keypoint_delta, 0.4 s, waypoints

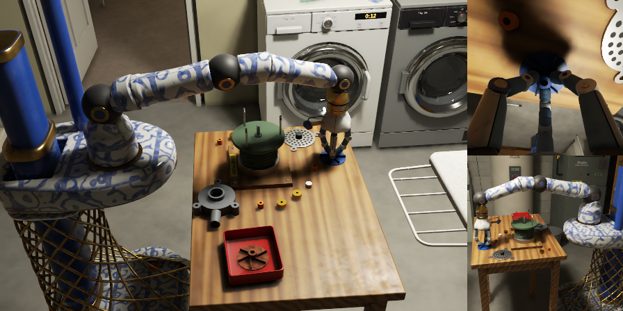R 263 958 1263, 0 100 1, 25 -1 97, 17, tips 0 -18 148, 14 8 148, -14 8 148. Base. Camera 1784, -3 61 79, 100 4 0

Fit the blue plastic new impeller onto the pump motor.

R500501500504499516496499484t500513492i483491488m517490488 B500500500
